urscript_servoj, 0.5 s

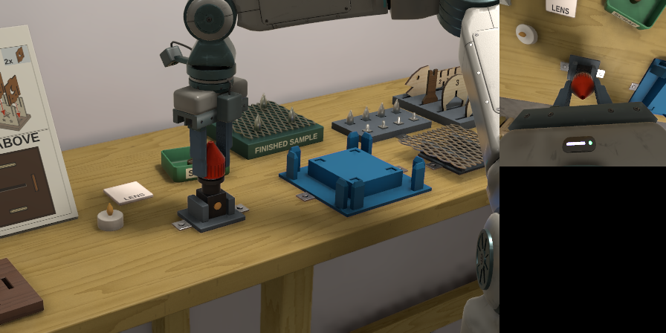R joints 36 53 83 98 -54 80 -142, 550 127 91, 0 1 -100, 32 -95 -1, 41. Torso joints 441. Camera -432 680 576, 78 -49 -40, -53 -85 1
servoj([0.6201, 0.9311, 1.4484, 1.7043, -0.9381, 1.3899, -2.4811])
rq_move(161)
set_torso([0.441])

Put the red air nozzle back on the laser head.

servoj([0.5729, 0.7677, 1.2603, 1.7068, -0.7680, 1.2526, -1.5565])
rq_move(184)
